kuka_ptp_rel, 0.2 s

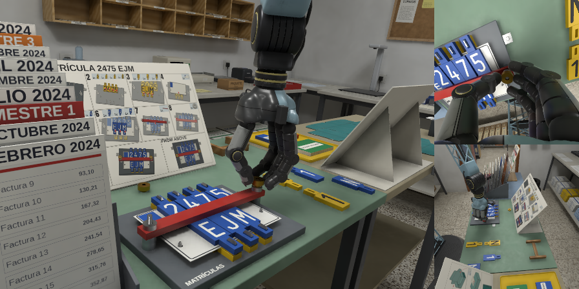R joints -33 42 -28 120 41 28 74, 607 102 85, 0 0 -100, -17 -99 0, 22, tips 0 -22 176, 30 11 175, 0 23 179, -30 12 175. Torso joints 625. Base. Camera 97 511 335, 82 -49 -29, -49 -87 9

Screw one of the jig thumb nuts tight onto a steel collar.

PTP_REL {A1 -0.80, A2 0.46, A3 -0.93, A4 -0.30, A5 0.17, A6 0.72, A7 2.48}
SET_index({index_x 0.0, index_y 1.6, index_z -0.5})
SET_ring({ring_x 0.0, ring_y 0.9, ring_z 0.0})
